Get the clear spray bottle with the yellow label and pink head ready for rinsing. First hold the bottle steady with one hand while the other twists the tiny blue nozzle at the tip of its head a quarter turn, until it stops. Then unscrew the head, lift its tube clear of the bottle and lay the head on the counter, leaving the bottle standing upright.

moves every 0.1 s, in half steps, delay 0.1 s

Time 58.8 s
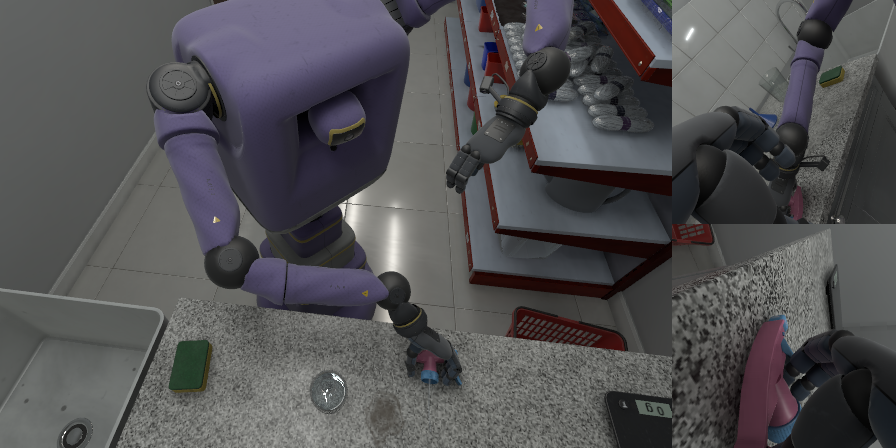C554 R542682292487579439598501481052t516507605i526575606m507575606e453628328 L558615364490599491570514570046t517491606i526429607m507429607e589545449

R500486512
R502470524i500504501
R502444533i500500501m500497500
R496426535i500497500e494468483
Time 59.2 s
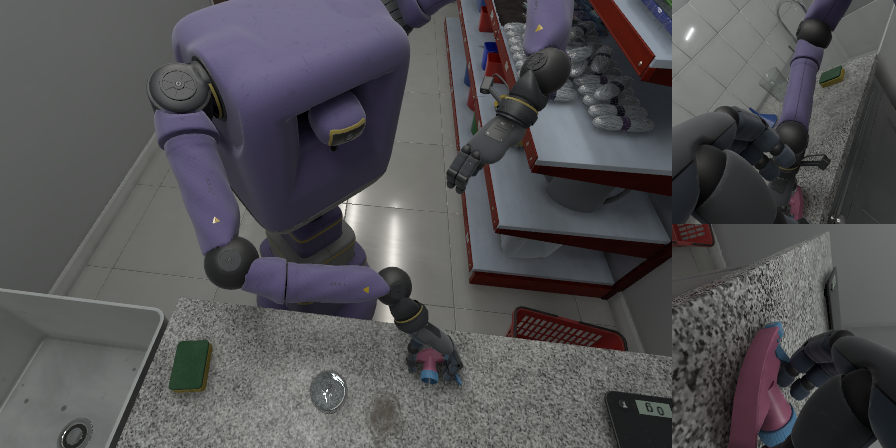C554 R543678295487579440598502481053t516507605i526576607m507576607e452626327 L558616364490599491570514570046t517491606i526429607m507429607e589545449

R486412524
R478404510
R476406502500500500500i500499500
R477414501
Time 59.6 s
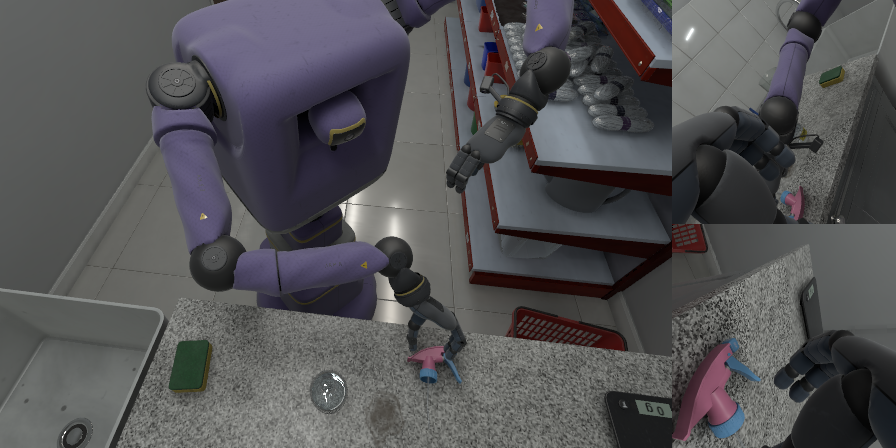C554 R540659300487579440598502482050t516508605i526574607m507574607e448617322 L558615364490599491570514570046t517491606i526429607m507429607e589545449

R478428502
R483444502
R490468501e497480494
R496488500
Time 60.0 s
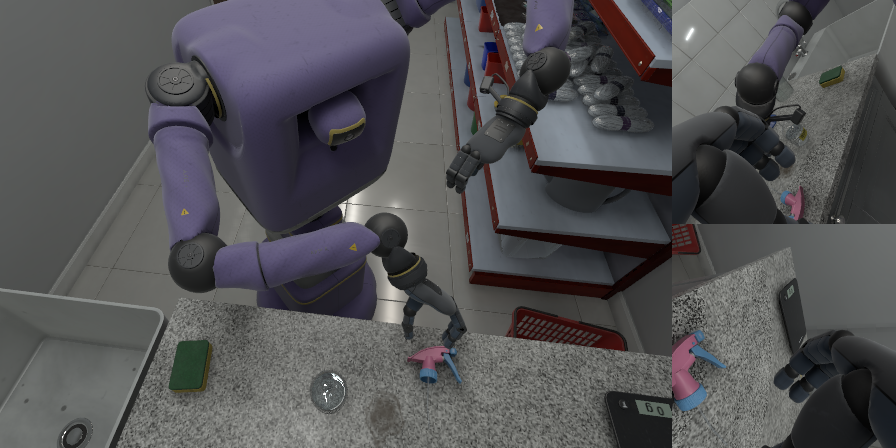C554 R536645300487579440598502482050t516507605i526573607m507573607e445612319 L558615364490599491570514570046t517491606i526429607m507429607e589545449

R499496502
hold
hold
hold
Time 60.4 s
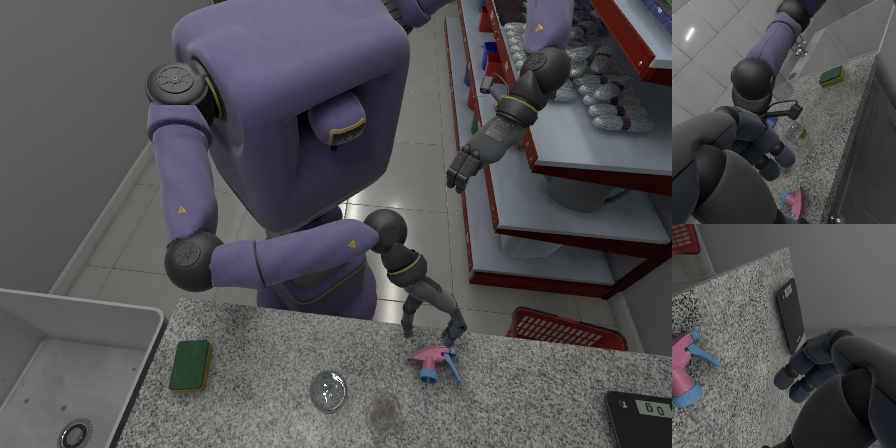C554 R536645300487579440598502482050t516507605i526573607m507573607e445611319 L558616364490599491570514570046t517491606i526429607m507429607e589545449

hold
hold
hold
hold
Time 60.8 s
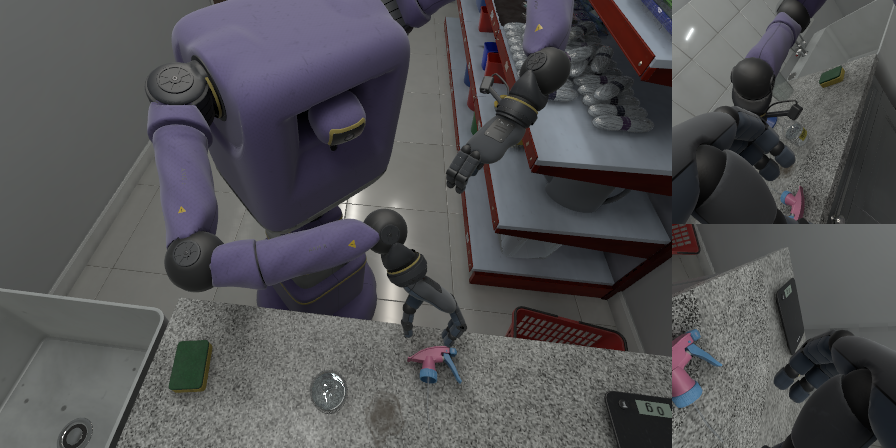C554 R536645300487579440598502482050t516507605i526573607m507573607e445611319 L558616364490599491570514570046t517491606i526429607m507429607e589545449

hold
hold
hold
hold
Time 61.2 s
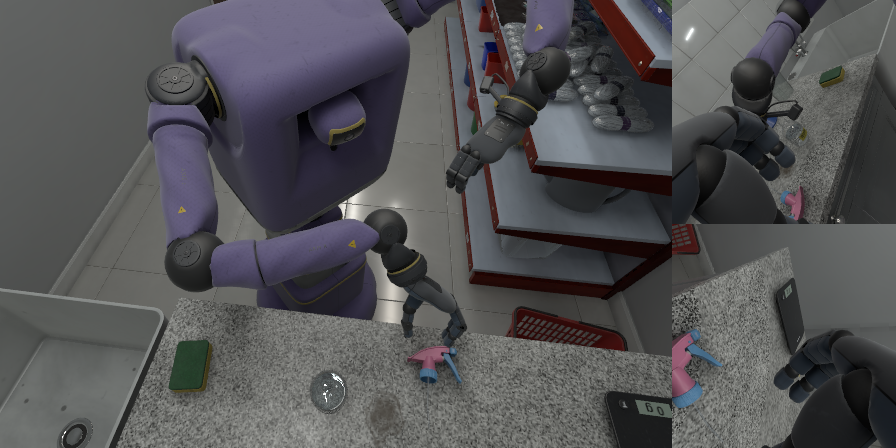C554 R536645300487579440598502482050t516507605i526573607m507573607e445611319 L558615364490599491570514570046t517491606i526429607m507429607e589545449

hold
hold
hold
hold
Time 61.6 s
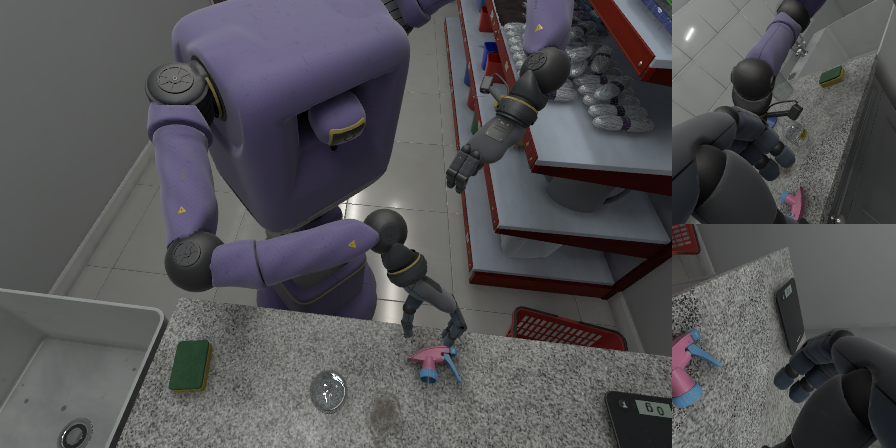C554 R536645300487579440598502482050t516507605i526573607m507573607e445611319 L558615364490599491570514570046t517491606i526429607m507429607e589545449

done
